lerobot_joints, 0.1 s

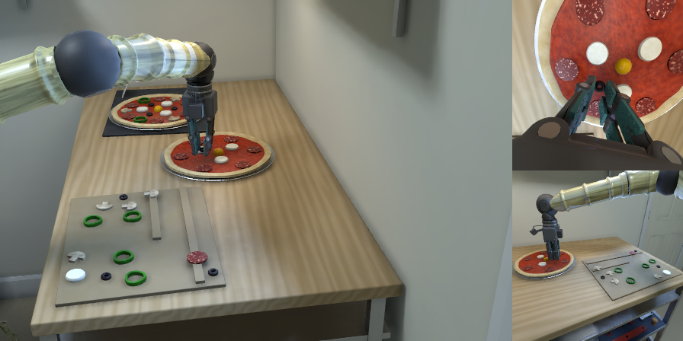R joints 109 10 67 82 112 74 -6, 785 134 54, -1 0 -100, 95 -32 -1, 18. Torso joints 565. Camera 685 -1385 715, 14 89 -44, 99 -16 -1
{"j1.pos": 108.6, "j2.pos": 9.7, "j3.pos": 67.1, "j4.pos": 82.4, "j5.pos": 111.9, "j6.pos": 74.3, "j7.pos": -5.8, "grip.pos": 16, "t1.pos": 565.0}

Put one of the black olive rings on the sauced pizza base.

{"j1.pos": 107.8, "j2.pos": 9.6, "j3.pos": 66.6, "j4.pos": 82.5, "j5.pos": 111.2, "j6.pos": 73.4, "j7.pos": -5.6, "grip.pos": 16, "t1.pos": 564.9}
